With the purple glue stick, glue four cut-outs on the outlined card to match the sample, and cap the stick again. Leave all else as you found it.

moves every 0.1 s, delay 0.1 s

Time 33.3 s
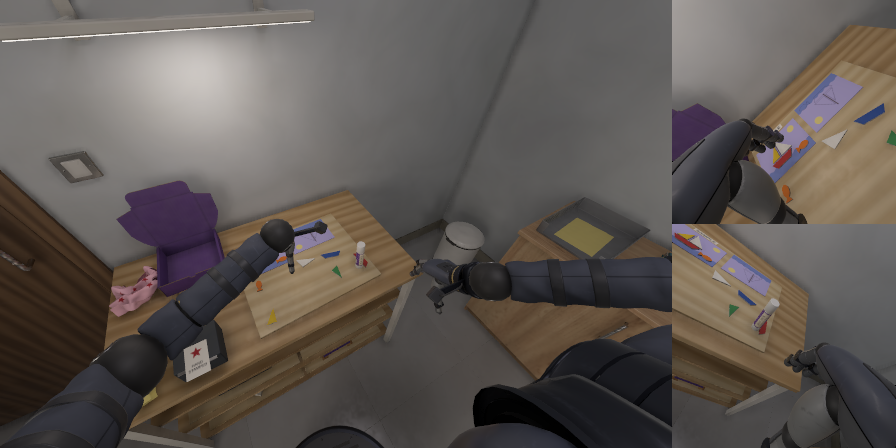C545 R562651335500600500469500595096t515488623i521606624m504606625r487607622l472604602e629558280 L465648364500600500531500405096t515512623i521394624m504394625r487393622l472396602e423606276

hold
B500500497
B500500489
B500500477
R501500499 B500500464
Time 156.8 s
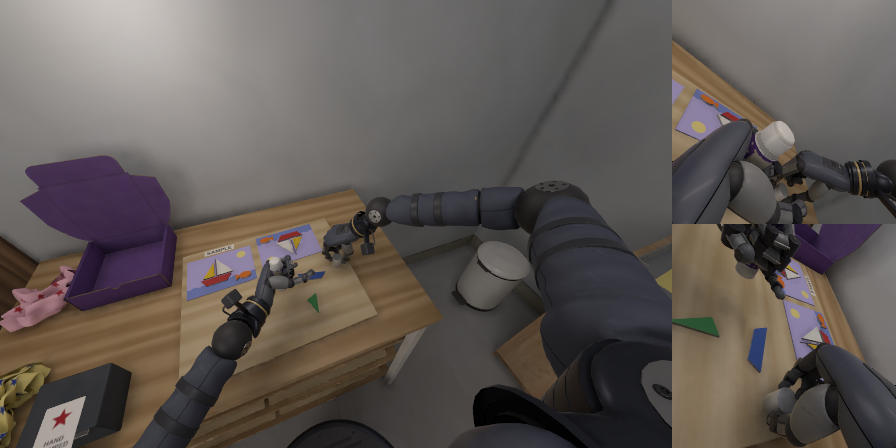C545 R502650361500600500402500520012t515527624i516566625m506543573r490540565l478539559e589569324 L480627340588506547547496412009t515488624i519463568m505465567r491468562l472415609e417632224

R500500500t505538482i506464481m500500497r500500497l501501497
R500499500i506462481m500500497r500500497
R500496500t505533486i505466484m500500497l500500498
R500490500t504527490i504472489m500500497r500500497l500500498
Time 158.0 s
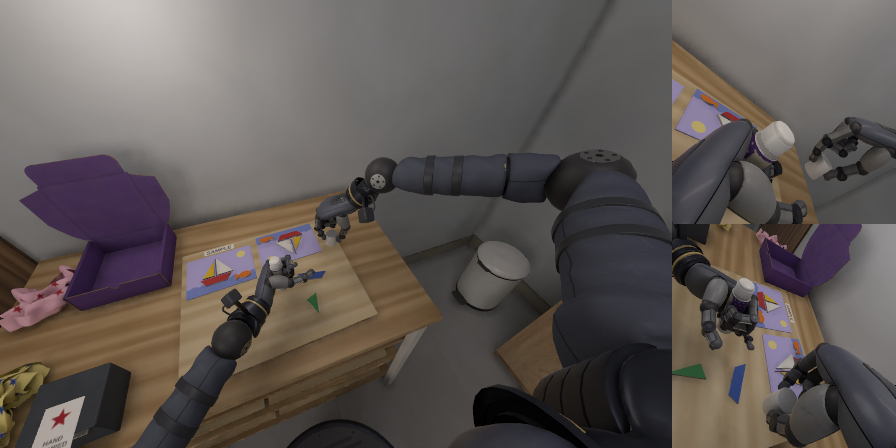C545 R497619357498600499402498522013t516527624i516566625m507544563r490542557l478542551e593555323 L480627340588506547547496412009t515488624i519463568m505465567r491468562l472415609e417632224

R475466478497502504500t502521494i503480493m500500501r500501500
R471472475497502504500t502525492i504476491
R467481472497503504500t502523493i503477492m500501500e484486507
R465488471498503504500t502521494i502479493r500501499
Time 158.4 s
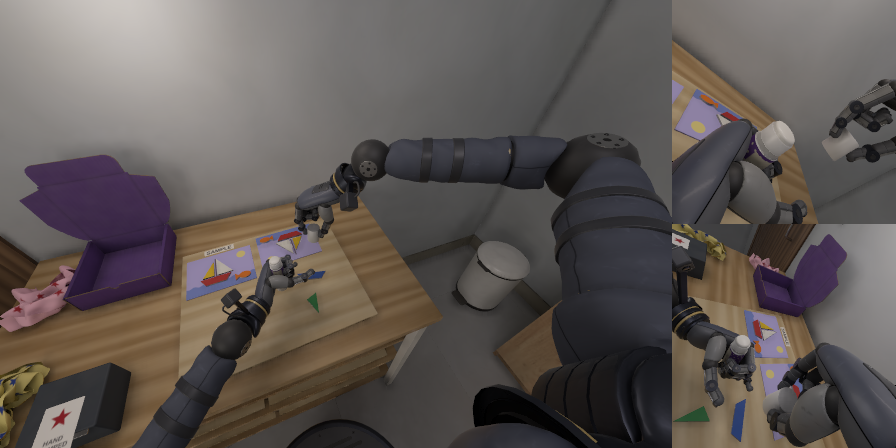C545 R486606347493600495403494525011t515529624i517565625m507545564r490543556l478542551e590549324 L480627341588506547547496412009t515488624i519463568m505465567r491468562l472415609e417632224

R464497472498502503500t502519495i502481494
R466503474498502503500t501515496i502485496
R474506481t501510497i502489497
R483505488t501507498i502492498
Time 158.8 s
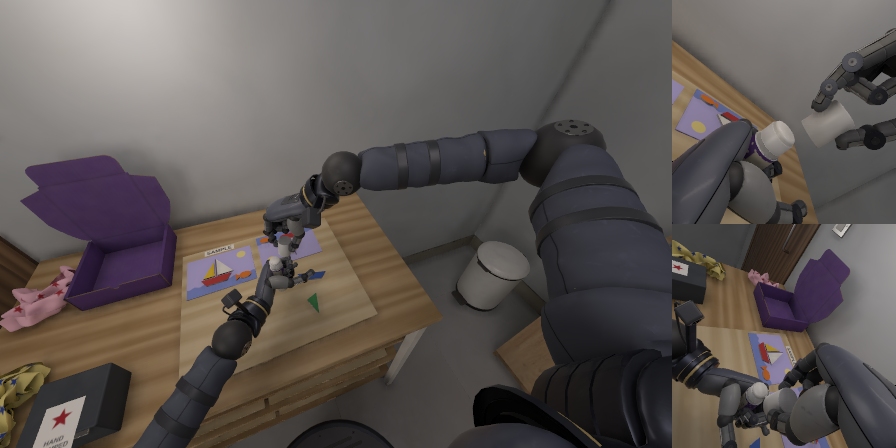C545 R471605335488599493405491528012t515528624i515566625m507546563r490543556l478542551e580547328 L481627340588506547547496412009t515488624i519463568m505465567r491468562l472415609e418632224

R492503494500500501500t500505499i501493499m500499500
Rt500505499i500495499m500499501r500499501l501499501
R500500500m500499502r500499502l501499502
Rt501504499i501496499m500499503r500499503
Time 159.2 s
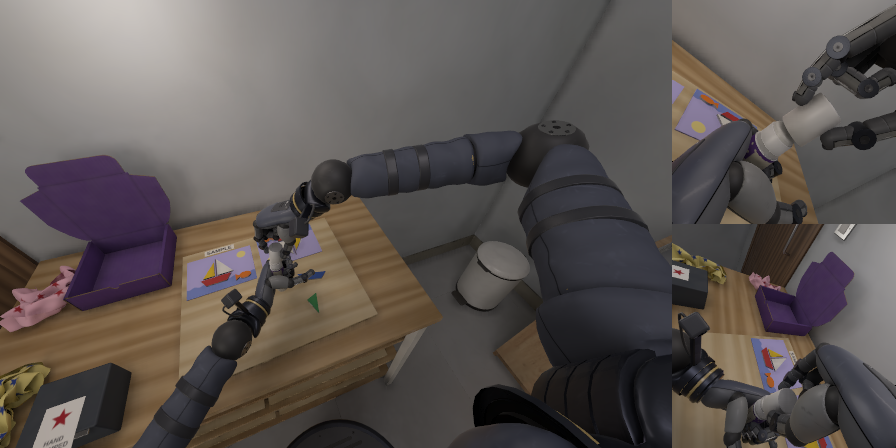C545 R468606333487599493405490528013t515527624i515566626m507545563r490543556l478542551e576547329 L481627340588506547547496412009t515488624i519463568m505465567r491468562l472415609e418632224

Ri501496499m499496504l500499502
Rm499499508
Rt500504499m499499508
Rm500499508
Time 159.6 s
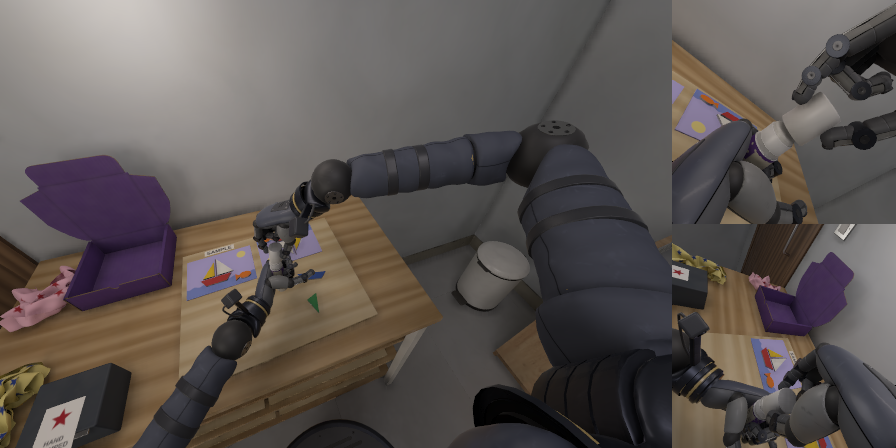C545 R468606333487599493405490528012t516527624i515566626m506542570r490542559l478540554e576547329 L481627340588506547547496412009t515488624i519463568m505465567r491468562l472415609e418632224

Rm500498506
Rm500498506
Rm500498506
Rm500498506
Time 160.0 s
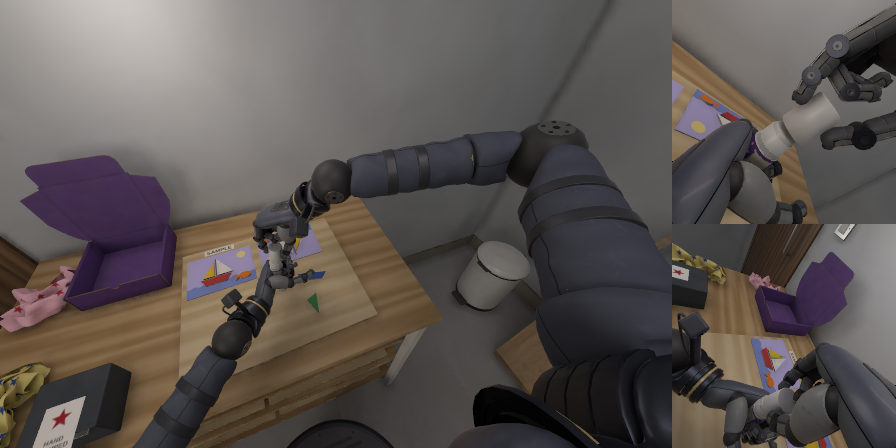C545 R468606333487599493405490528011t515527624i515566626m506539579r490542559l478540554e576547329 L481627340588506547547496412009t515488624i519463568m505465567r491468562l472415609e418632224

hold
hold
R500501499500501502500
R500503498500502503500
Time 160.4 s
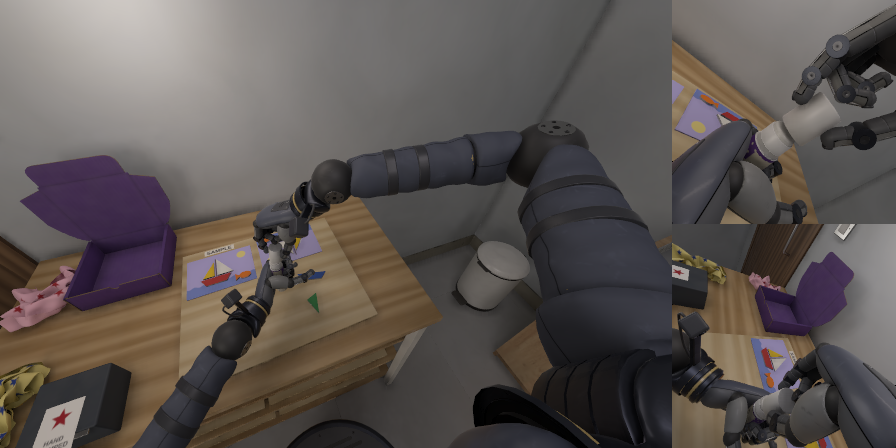C545 R468606333487599493405489529010t515527624i515566626m506537583r490542559l478540554e576547329 L481627340588506547547496412009t515488624i519463568m505465567r491468562l472415609e418632224

R500504498500501503500
R500503499
R499503499501500500500
R497502498501500498500
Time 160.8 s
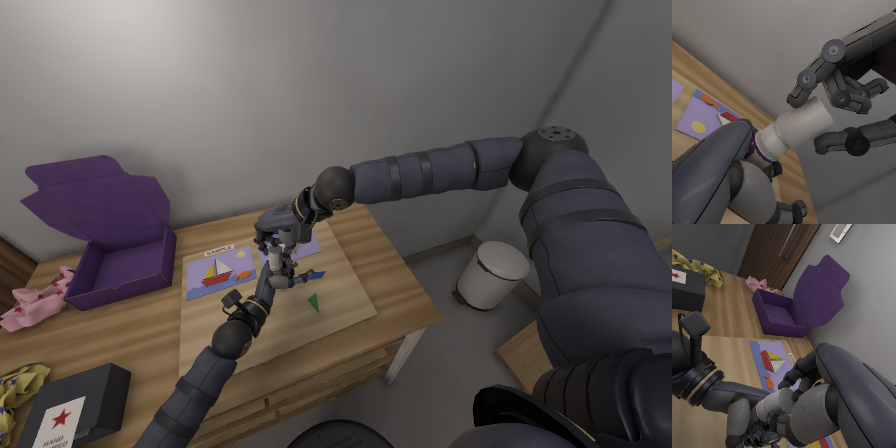C545 R467608333483598493406486530010t515527624i515566626m506537583r490542559l478540554e577549329 L480627340588506547547496412009t515488624i519463568m505465567r491468562l472415609e417632224

R496502497502500497500
R496501498503500496500
R496502498503500494500
R497502499504500492500e484489503
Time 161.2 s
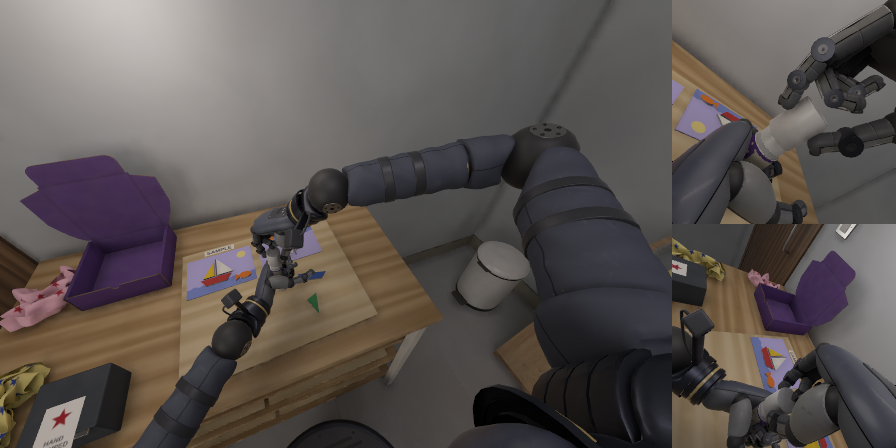C545 R466609332488599496405490529010t515527624i515566626m506537583r490542559l478540554e574549330 L481627340588506547547496412009t515488624i519463568m505465567r491468562l472415609e417632224

R498503499504500493500
R500503500503500495500
hold
hold
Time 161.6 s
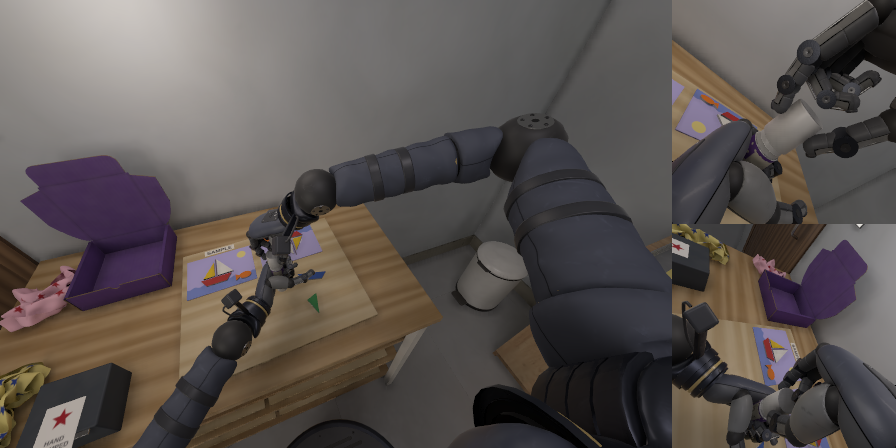C545 R466610332497600501404497529010t515527624i515566626m506537583r490542559l478540554e569546331 L481627341588506547547496412009t515488624i519463568m505465567r491468562l472415609e418632224

hold
hold
R499501499
R500502499
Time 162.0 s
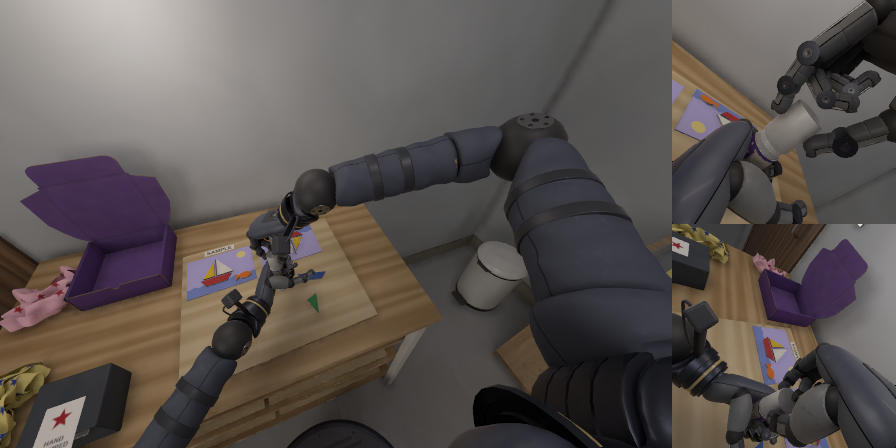C545 R466610332497600501404497529010t515527624i515566626m506537583r490542559l478540554e569545331 L481627340588506547547496412009t515488624i519463568m505465567r491468562l472415609e418632224

R500502500
R500502500
R500502500
R500502500
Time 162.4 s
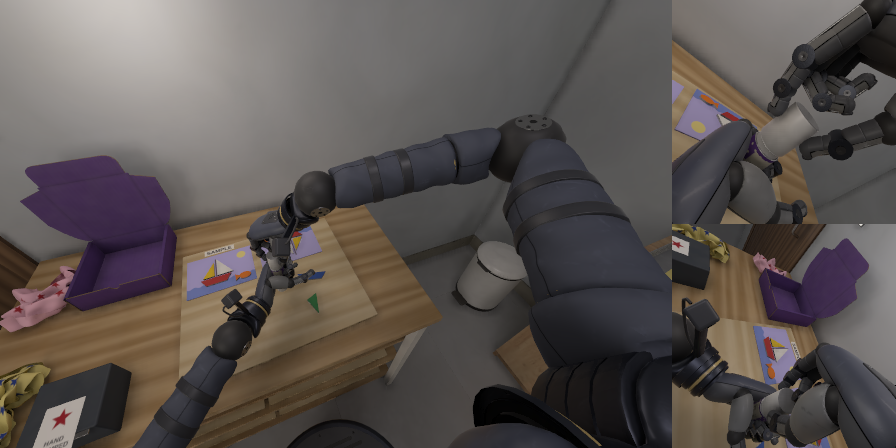C545 R466611332497600501404497529010t515527624i515566626m506537583r490542559l478540554e569546331 L481627340588506547547496412009t515488624i519463568m505465567r491468562l472415609e417632224

R501503500
R501504500
R500506500 L500498500499500502500
R500508500 L500496500498500503500
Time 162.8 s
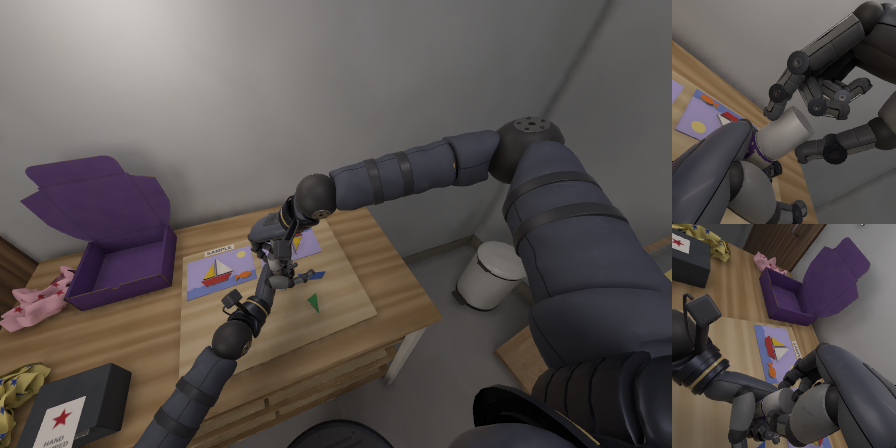C545 R466612332497600501404497529010t515527624i515566626m506537583r490542559l478540554e569547331 L481627340588506547547496412009t515488624i519463568m505465567r491468562l472415609e418632224

R500510499 L500494500499500503500
R501510500m500499506 L500494500499500502500e496498503
R501511500 L501491500500500502500e496498504
R501512499i500498500m499501508 L501490500500500503500
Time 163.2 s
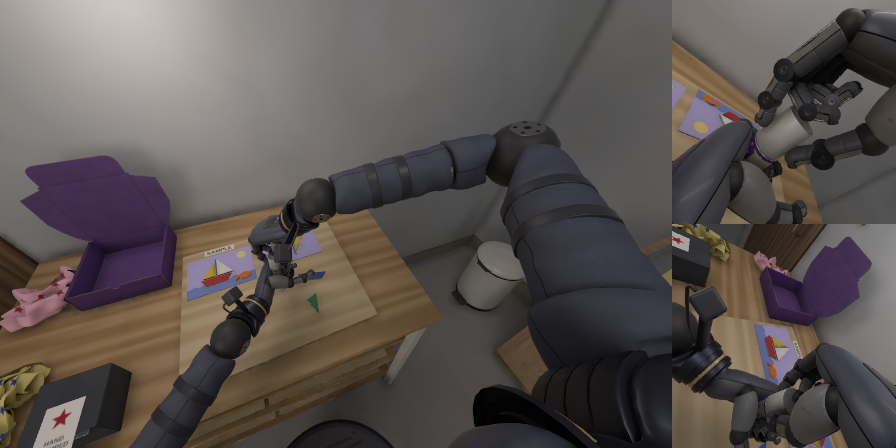C545 R466614332497600501404496529009t516526624i516565625m506535583r490542559l478540554e569548331 L480627340588509547547495412009t515488624i519463569m505465567r491468562l472415609e417632224

Rm499503510
R502512499i500498500m499506512
Rm499508514
Ri500498499m499509514
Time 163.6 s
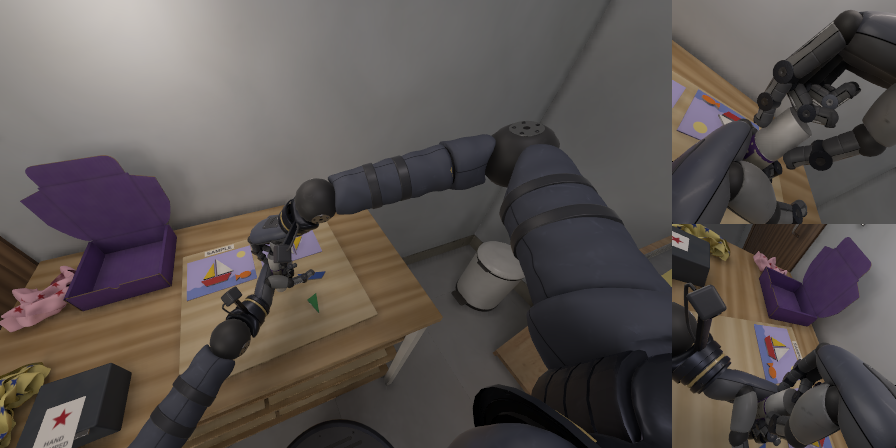C545 R465614332497600502404496529009t516525624i516564625m506535583r490542559l478540554e569548331 L480627340588508547547495412009t515488624i519463569m505465567r491468562l472416609e416632225

Rt499503500i499501500m501505495r500499503l501498504
R502509499i499501500m501508491 L500494500499500504500
R501505499i500499500m501509491r500498506l500500505 L500497500499500503500
R500501500500500500500t500510498i501491498m500503498r500499503l500501501 L499501500499499502500
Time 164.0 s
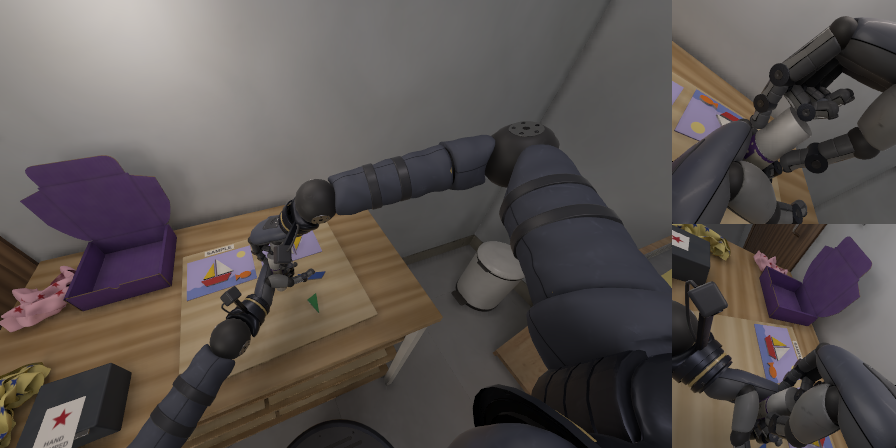C545 R465614332497600502404496529013t516525625i515565626m506540575r490541562l479538557e568548331 L481626340588507546547495412009t515488624i519463569m505465568r491468562l472416609e416632225

R500499500t500515496i502485495m501500497r500500499l500501498 L499504500
R500499500t501513497i502487496m500500497r500500497 L500504499498500502500
R500498500t500508498i501493498m500500497r500500497l501501497
Rt500504499i500497499m500500497r500500497l501501498 L499503499
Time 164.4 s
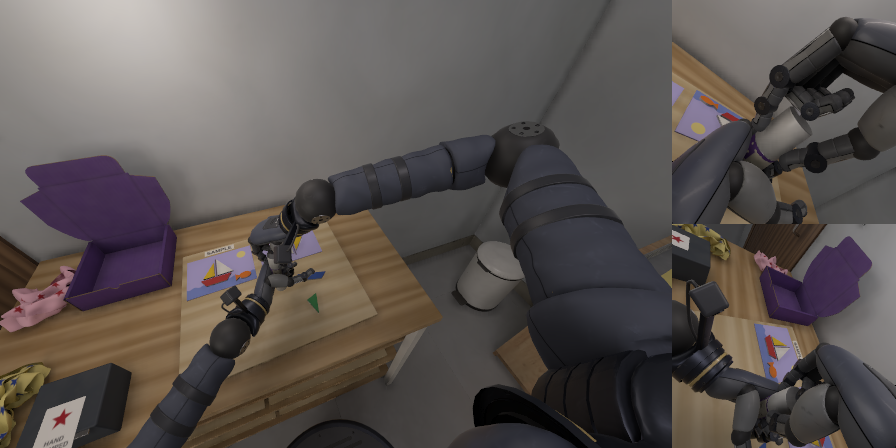C545 R465614332497600502404497529012t516527624i516564625m506544570r490540562l479540556e568549331 L480626340588508547547495412009t515488624i519463569m505465568r491468562l472415609e416632225

Rm500500497l500501498
Rt500504499r500501499
R500497500t500506499i501494499
R500495500t500509498i501492498m500501499r499501499l500500499
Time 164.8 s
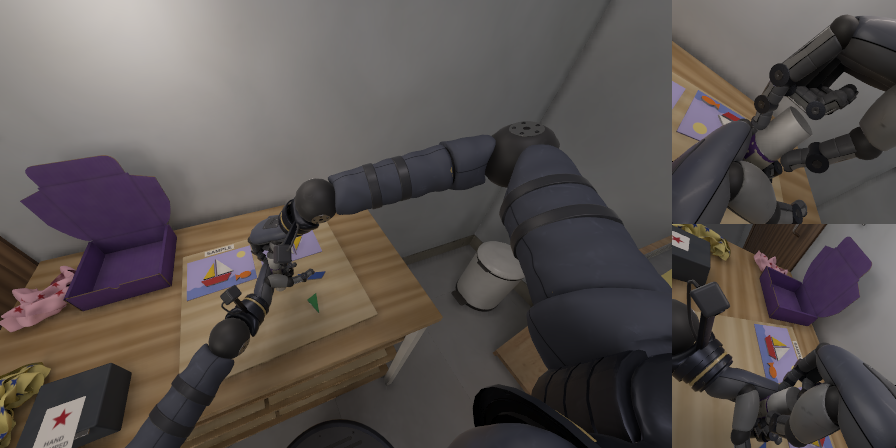C545 R465614332497600502404496529013t516526624i515565625m506544567r490541560l479541554e569548331 L480626340588509547547494412009t515488624i519463569m505465567r491468562l472415609e416632225

R500494500t500510498i501490498m500501498r499501498l500501498
Rm500500497r500501498
Rt500509498i501492498m500500497r500501498
Rt500507498i501494498m500500499
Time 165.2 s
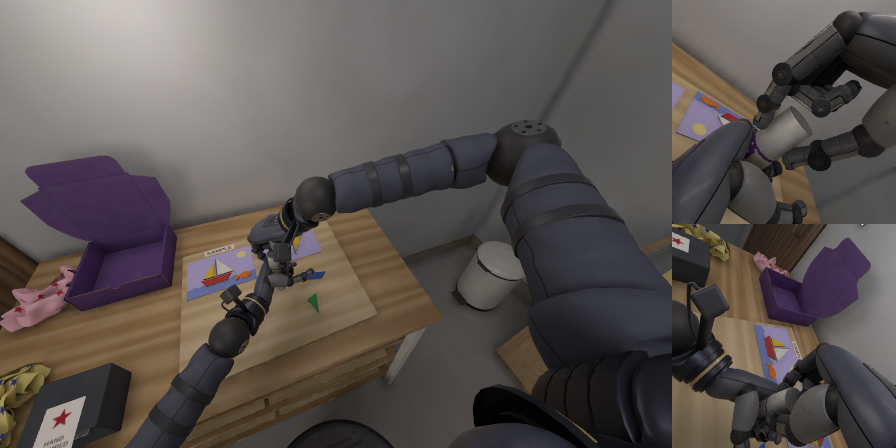C545 R466613332497600502404496529013t516527625i515564626m506544564r490542558l478542552e569548331 L480626340588509546547495412009t515488624i519463569m505465567r491468562l472415609e416632225

Rt500505499i501495499m500500501r500500501l501499501
Rt500504499i500497499m500500503l501499502
R500499500t500503499m500499504r500499503l501499503 L500502500
Ri500498499m500499504r500499503 L500500500500500500500
R501501500m500500504r500499503l500499502 L500499499
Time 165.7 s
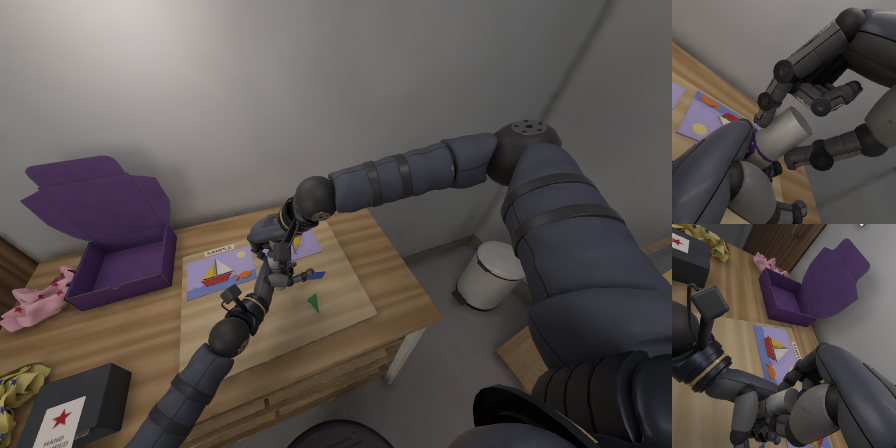C545 R465613332497600502404496529013t516526624i515565625m506544567r490541560l479540554e569548331 L480626340588509546547494412009t515488624i519463569m505465567r491468562l472415609e415631225

Rt500505499i500496499l500499502e500498500 L500500499500500500500
Rt500508499i501493499m500501500l500500501
Rt500509498i501491498m500500497r500501498l500501498
Rt500506499i501493499m500500498r500500498l500500498
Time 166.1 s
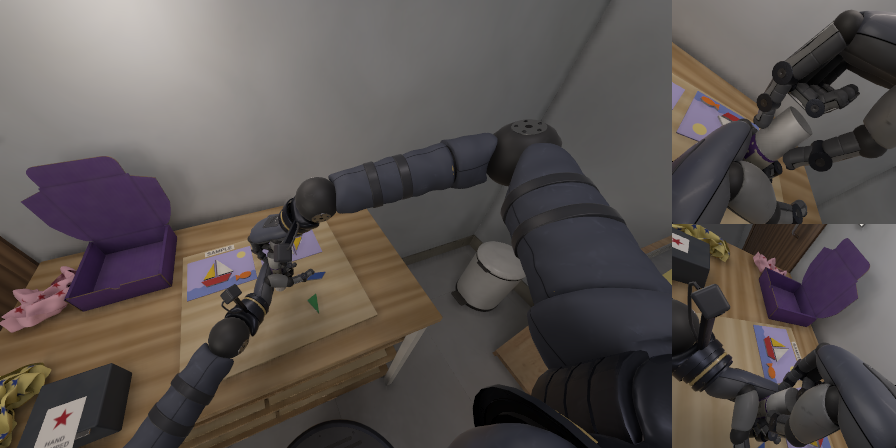C545 R466613332497600502404496529012t516527624i515565626m507544569r490541562l479540556e569548331 L480627340588510546547494412009t515488624i519463569m505465568r491468562l472415609e415631225

R500500500t500502499i500498499m500500501r500500499l500499500
Rt500499500i500501500r500499502l500500501
Rt500497500i500503500m500500502r500500502l500500502
Rt500496500i500504500r500500501
Rt500495500i500505500
Rt500494500i500509500m500500502r500500502l501500501
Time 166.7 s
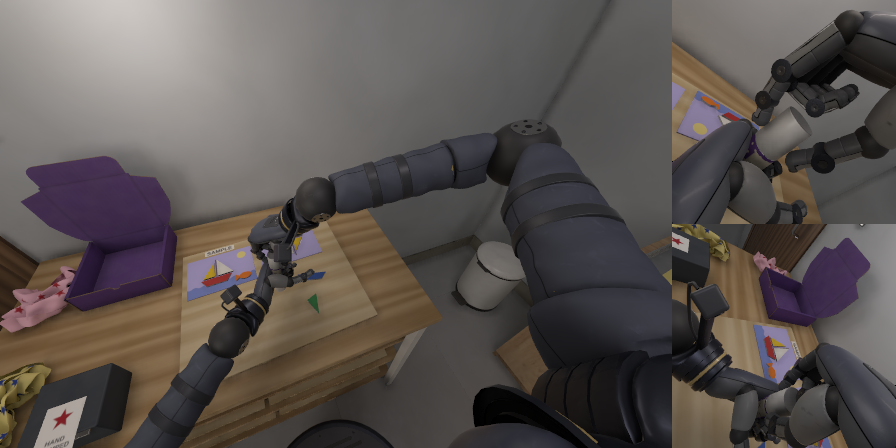C545 R466613332497600502404496529018t516523624i515568626m507544570r490541562l478540556e569548331 L480627340588510546547494412009t515488624i519463569m505465567r491468562l472415609e415631225

Rt499495500l501500502
Rm500500503r500500502
Rm500500503r500500502
Rl500500501
hold
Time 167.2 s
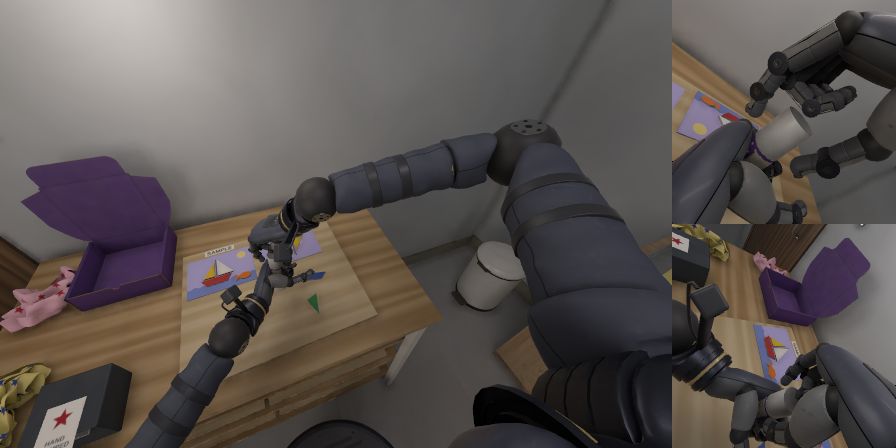C545 R466613332497600502404496529027t515518624i515576626m507544572r490541564l479540558e569548331 L480627340588510546547494412009t515488624i519463569m505465567r491468562l472415609e415631225

hold
R501497501499500500500
R501495502498500500500
R502494503497500500500
R502495502497500500500
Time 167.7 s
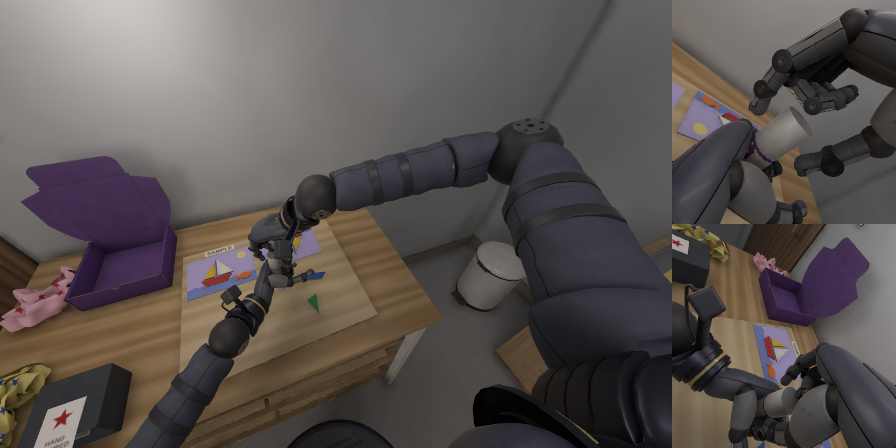C545 R466612333497600500404497529028t515517624i515576626m507544574r490541565l479540559e569547331 L480627340588510546547494412009t515488624i519463569m505465567r491468562l472415609e415631225

R501496502
R501497502499500500500
R501498501499500500500
hold
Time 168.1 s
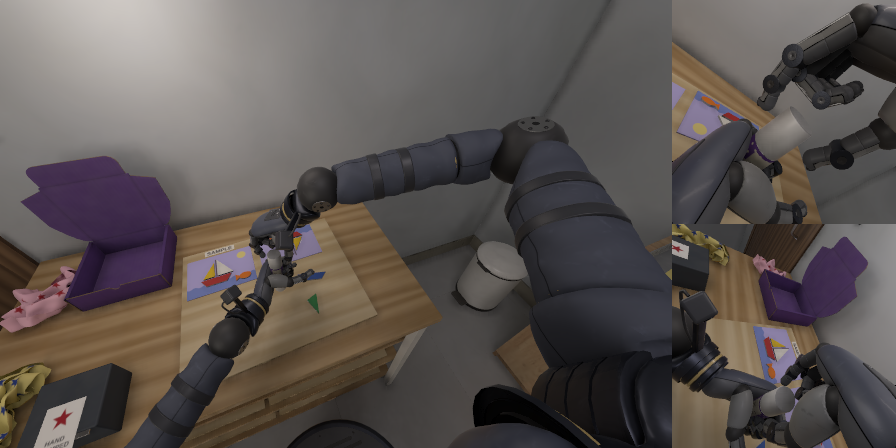C545 R466611333497600497404498529028t515517624i515576626m507544574r490541565l479540559e570547331 L480627340588510546547494412009t515488624i519463569m505465567r491468562l472415609e415632225

hold
Rt500504500i500495500
Rt500508500i500492500
Rt501513498i501487498m500500499r500500499
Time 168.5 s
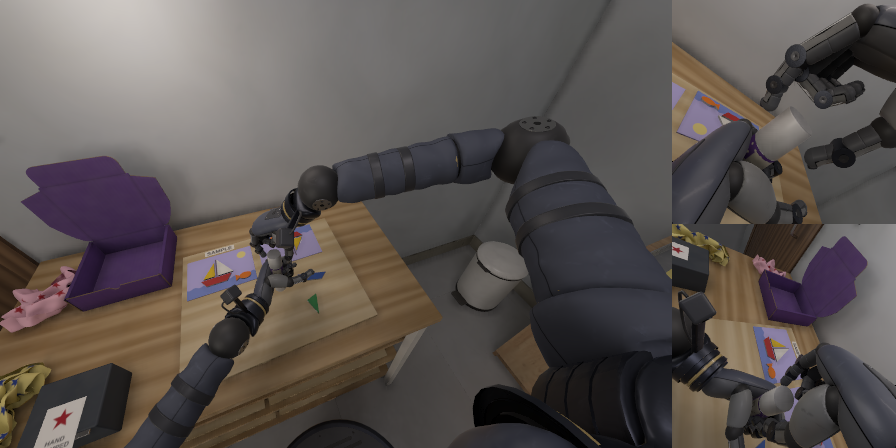C545 R467610333497600497404498529024t515519624i515574626m507544574r490541565l479540559e570547331 L480627340588510546547494412009t515488624i519463569m505465567r491468562l472415609e415631225

R500500500t500502500i500497500m499500500r500500501
Rt499502500
R500500500t500512497i501486496m500500499r499500500
Rt503531489i505468487m500500497r500500497l500500498 Li501497497m500497498r500498499
Rt504535485i506464483 Li500499499m500499499r500499499
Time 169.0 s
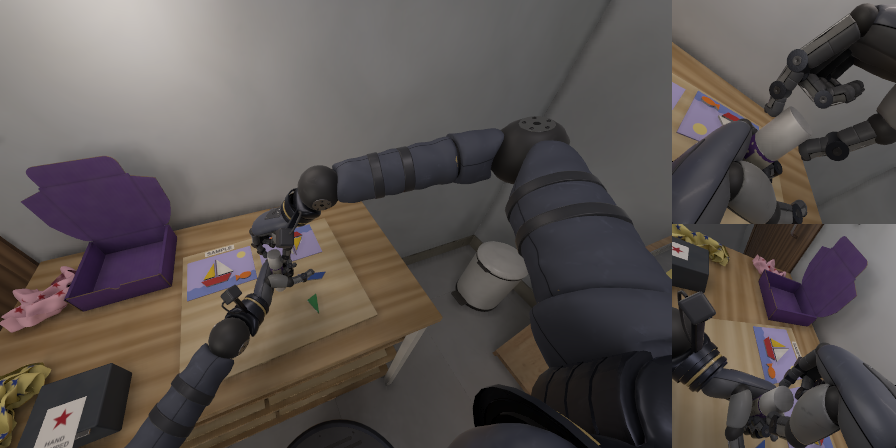C545 R467611333497600497404498529014t515527624i515568625m506544574r490541566l479540559e570547331 L480627340588510546547494412009t515488624i519463569m505465567r491468562l472415609e415632225

Rt503528489i505471488m500500497r500500497l501500497 L499500500t500501500i500499500m500499500r500499500l500499500
Rt502522493i504477492m500500497r500500497 Lt500502500i500499500m500499500r500499500l501500500
Rt501513497i500485496m500500497r500500497l501501498 Lt500504500i500498500m500498500r499498500l500496500
Rt502511497i498487496m500500497r500500497l500500498 Lt500505500i500498500m500497500r499497500l500495500
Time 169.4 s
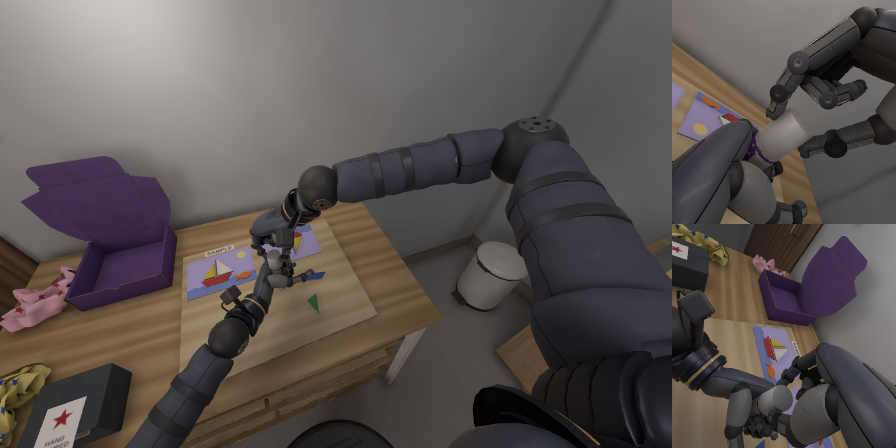C545 R467611334497600497404498529012t515528624i520566625m506544569r490540562l479540556e570547331 L480627340588510547547495412010t515489624i520463571m505465570r491468565l473415609e415632225

Rt503511498i501488497m500500497r500500497l500500498 Lt500514501i502487536m500479537r498481538l500492498
Rt503508498i501491498m500500497l500500498 Lt500518500i503456554m499452551r497448555l500487494
Rm500500497r500501497l500501498 Lt500512499i502449545m499439543r498436545
Ri500492498l500501498 Lt500503499i500458516m499460518r498456517l500496498
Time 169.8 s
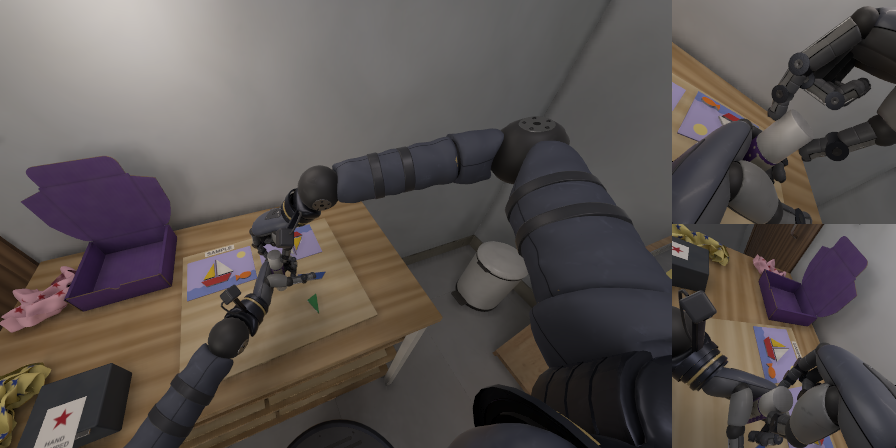C545 R467611333497600497404498529014t515526624i516566625m506544566r490540559l479540553e570547331 L480627340588510546547494412040t515503625i521451609m505447607r489451604l473405607e415631225

Rm500501498 Lt500497500i499481501m500484504r500483502
Rt500508498r499501499l500501499 Lt500496500i499491500m500497501r500496500l499501500
Li500495500r500497500
Rr500502499 L500499499i500497500m500498500
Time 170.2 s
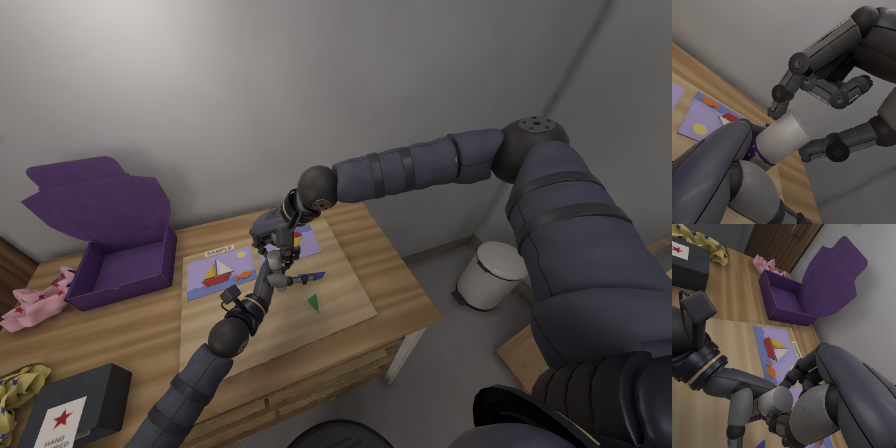C545 R467611333497600497404498529014t516526624i515567625m506545563r490541557l478541551e570547331 L480627340588510546547494412083t515504625i521407625m504405625r487406622l473404607e415631225

Li500498500
Lr500499500
L499500500
R503500502
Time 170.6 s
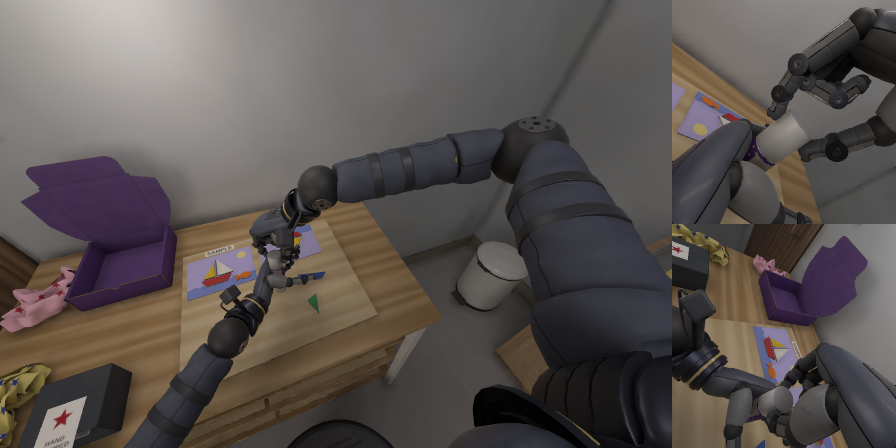C545 R467611333497600497404498529015t515526624i515566625m506545563r490543556l478542551e570547331 L480626340588510546547494412085t515503624i521403625m504404625r487404621l473406607e415631225

R507501504 L499500499
R514502507 L498498498
R519502509 L496496497
R523502511e523498493 L490493495
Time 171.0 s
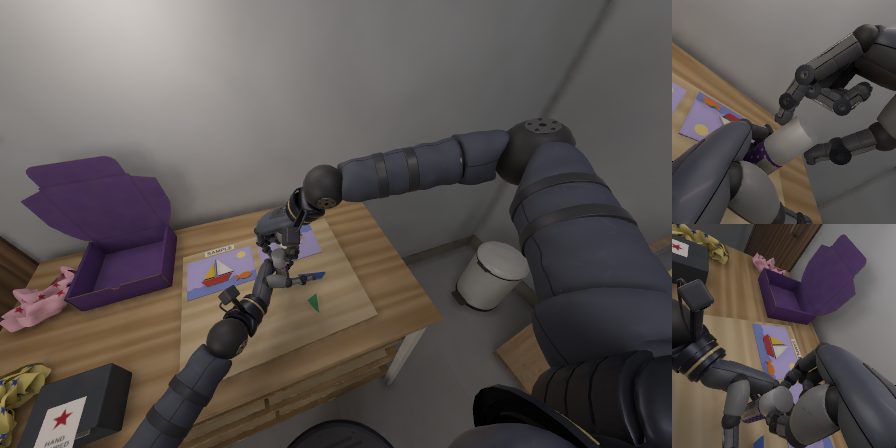C545 R469611335497600497404498529015t515526624i515567625m506545563r490543556l478542551e573547330 L480626340588510546547494412085t515503624i521403626m504404625r487403622l473406607e415631224

R526502512 L484490492
R530502511501499500500 L481487490
R535503507501498500500 L480486489
R542506500501497499500 L480488488
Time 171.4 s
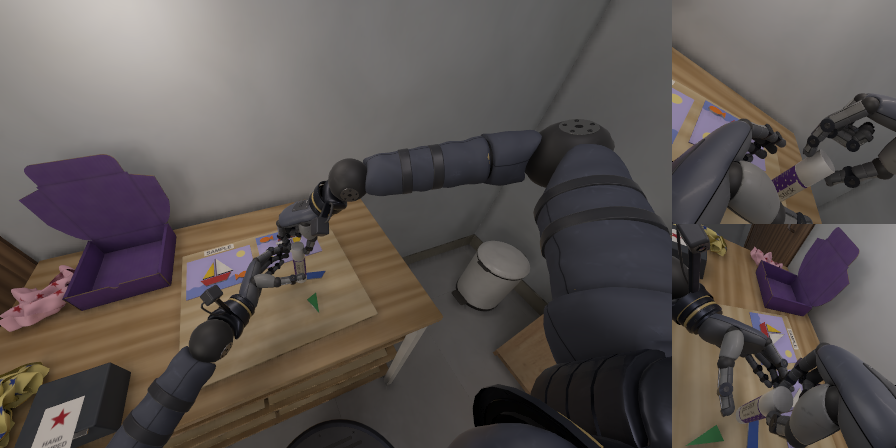C545 R481611340496600497404497529015t515526624i515567625m506545563r490543556l478542551e584546327 L473621337588510546547494412085t515503624i521403626m504404625r487403622l473406607e408629222

R545508494501497498500 L481487489
R543513489501496498500t499508498e537504478 L481487489
R539518486501496498500e531505479 L482489490
R530521488501497499500 L486492493
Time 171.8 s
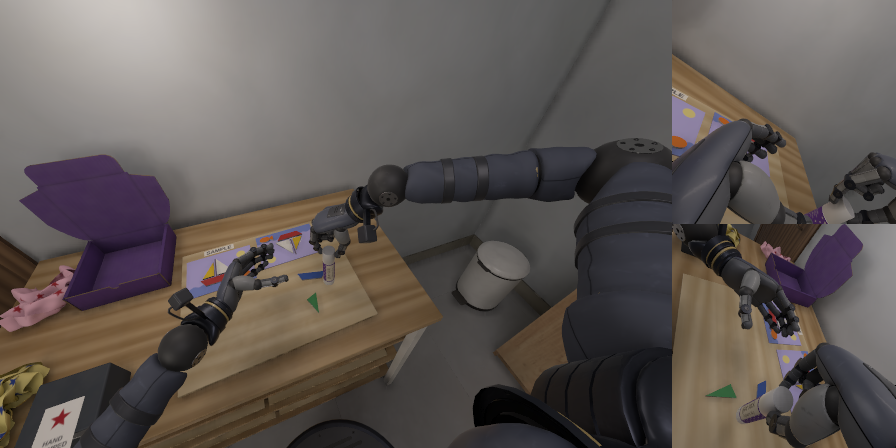C545 R499615338498600499403498524015t515526624i515567625m506545563r490543556l478542551e599549318 L465616332588510546547494412085t515503624i521403626m504404625r487403622l473406607e399624217

R520523491500497499500 L491495495
R510520495 L496498498
R504514498
R501508500
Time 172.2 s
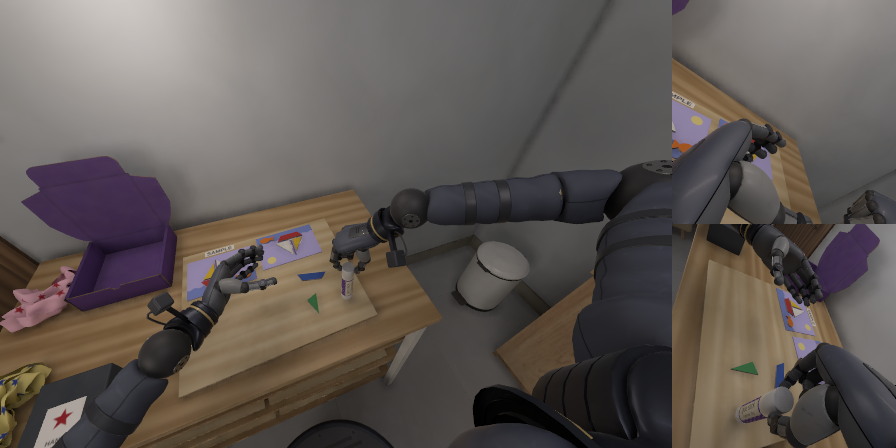C545 R508625334499600500402499520015t514526624i515567625m506545563r490543556l478542551e606554313 L460614330588510546547494412085t515503624i521403626m504404625r487403622l473406607e395621215

R500505500
hold
Rt502509498 L500500500
Rt502511498i502489498
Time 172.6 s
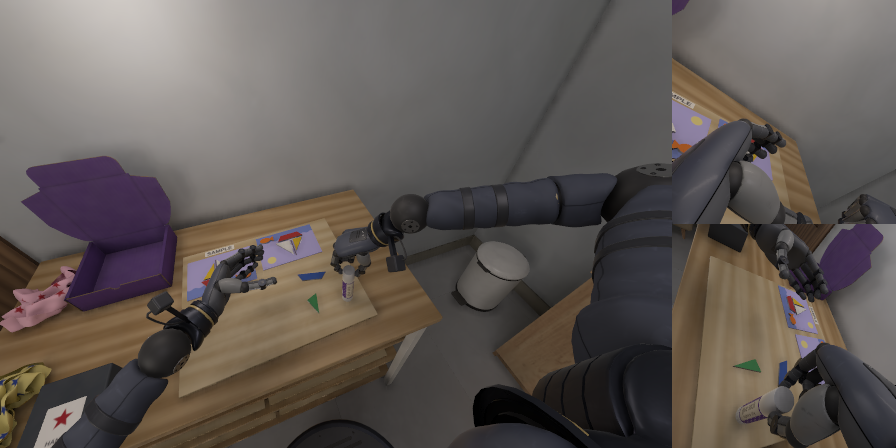C545 R509627334499600500402499520014t514526624i515566625m506545563r490543556l478542551e606555313 L461614330588510546547494412085t515503624i521403626m504404625r487403622l473406607e395621215

Rt502513497i502487497
Rt501511498i502490498
R500500500t500503499i500497499 L501500498500498500500
Rt500499500i500501500 L501500496500496500500
Rt500498500i500502500 L502500494500495500500
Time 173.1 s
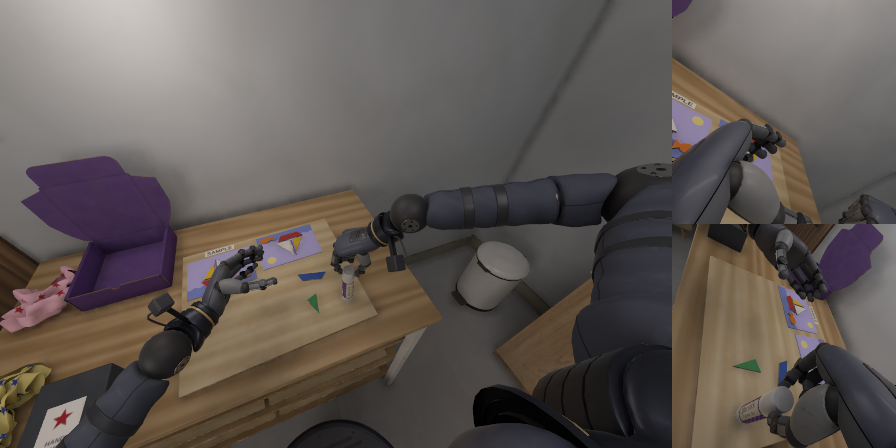C545 R509627334499600500402500520014t514526624i515567625m506545563r490543556l478542551e606555313 L461614330588510547548495412085t515503624i521403626m504404625r487403622l473406607e396622214

Rt500497500i500503500 L503500494500495500500
Rt500496500i500504500 L503500493500494500500
R500498500t501488500i500512500m500499505r500498504l501498502 L503499493500493500500
R500495500t501482500i500519500m500499506l500499503 L504500492500492500500
